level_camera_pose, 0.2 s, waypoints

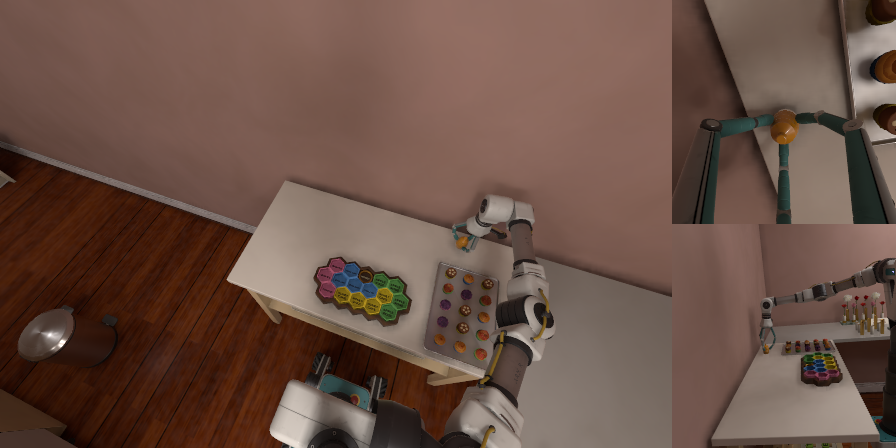R 511 1051 551, 4 99 11, -91 9 -41, 36, tips 0 -23 199, 22 13 199, -22 12 199. Base. Camera 1087, 0 86 52, 100 1 0
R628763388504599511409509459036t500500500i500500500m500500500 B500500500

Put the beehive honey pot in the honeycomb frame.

R627761388504599511409509459022t500510497i486492496m514492496
